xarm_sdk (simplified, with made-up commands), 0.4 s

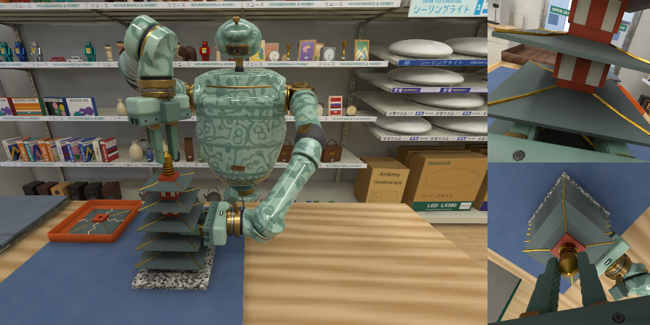R 610 -87 298, 0 0 -100, -84 54 0, 21. L 610 -82 133, 9 -100 0, -100 -9 0, 45. Base. Camera 1048 128 459, -93 -11 -36, -11 99 0
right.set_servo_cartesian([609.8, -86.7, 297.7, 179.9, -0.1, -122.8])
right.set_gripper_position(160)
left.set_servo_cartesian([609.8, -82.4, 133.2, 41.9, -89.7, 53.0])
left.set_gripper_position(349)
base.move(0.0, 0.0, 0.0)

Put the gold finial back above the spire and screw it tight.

right.set_servo_cartesian([609.2, -86.4, 298.0, 179.9, -0.1, -167.1])
right.set_gripper_position(99)
left.set_servo_cartesian([609.3, -82.3, 133.5, 24.8, -89.6, 70.2])
left.set_gripper_position(272)
base.move(0.0, 0.1, 0.0)
